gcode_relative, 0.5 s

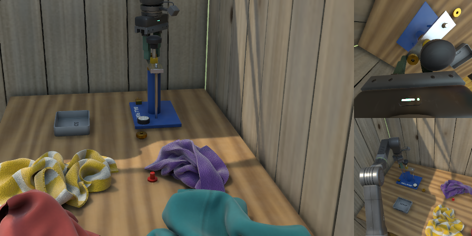R 715 219 189, 0 -1 -100, -69 -73 0, 37. Base. Camera 549 -1298 575, 15 92 -37, 99 -16 2

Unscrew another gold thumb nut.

G91 G1 X0.3 Y-0.1 Z-0.9 A0.3 B0.0 C-50.4 S33.9
